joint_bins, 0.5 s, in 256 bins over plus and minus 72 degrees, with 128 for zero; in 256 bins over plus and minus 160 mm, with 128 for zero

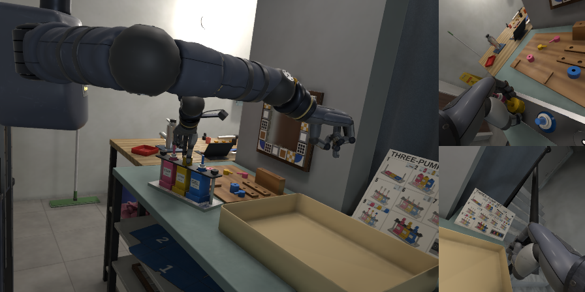R joints 95 62 -98 96 41 -40 61, 688 -331 296, 43 1 -90, 90 -1 43, 0, tips 21 44 80, 18 47 124, 6 44 75, -10 40 66, -22 39 60. L joints 95 20 -115 107 83 -103 172, 448 140 139, 0 0 -100, -9 -100 0, 39, tips 15 -19 125, 24 -73 125, 6 -74 125, -10 -40 66, -21 -39 60. Torso joints 787. Base. Camera 212 -1005 456, 28 93 -22, 96 -26 12

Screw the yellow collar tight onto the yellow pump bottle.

128 128 128 128 128 128 128 0 128 128 128 128 128 128 128 128 128 128 128 128 128 128 128 128 128 128 129 127 128 127 74 128 123 128 128 131 128 128 133 128 128 128 128 128 128 128 128 128 128 128
